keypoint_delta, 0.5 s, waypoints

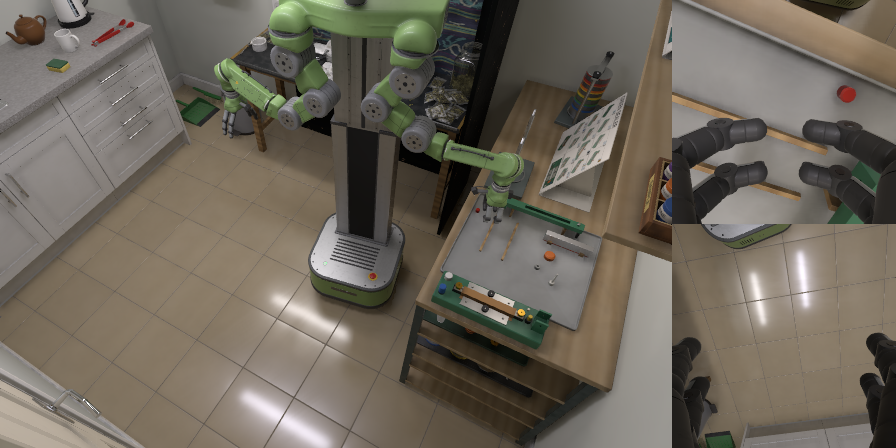R -447 1197 1486, 0 100 0, -61 0 -79, 126, tips 18 -74 147, 18 74 147, -18 74 147, -18 -74 147. L 520 1277 1027, 0 100 -1, 18 1 98, 24, tips 18 20 131, 18 -20 131, -18 -20 131, -18 20 131. Base. Camera 1341, -3 79 62, 100 4 0

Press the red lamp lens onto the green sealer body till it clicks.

R500500500499500500499501500r500500500 L499521560514499503488500502i500500501m500500500r500500500 B500500500
